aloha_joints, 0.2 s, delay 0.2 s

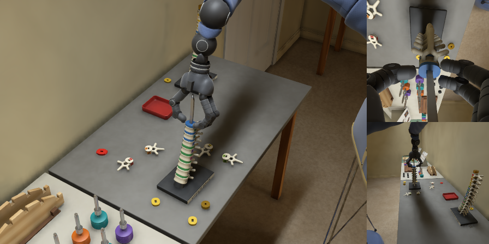R joints 116 39 -114 120 -54 9 20, 697 -69 245, 12 32 -94, -89 46 4, 37, tips 0 -30 158, 15 29 160, -15 29 160. Torso joints 618. Base. Camera 597 1093 1183, 8 -78 -62, -99 -11 0
[2.022, 0.685, -1.993, 2.092, -0.943, 0.165, 0.352, 0.24, 0.000, -0.030, 0.158, 0.015, 0.029, 0.160, -0.015, 0.029, 0.160, 0.618, 0.000, 0.000, 0.000]

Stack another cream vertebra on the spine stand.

[2.055, 0.715, -1.979, 2.130, -0.977, 0.170, 0.414, 0.24, 0.000, -0.030, 0.158, 0.015, 0.030, 0.160, -0.015, 0.029, 0.160, 0.618, 0.000, 0.000, 0.000]
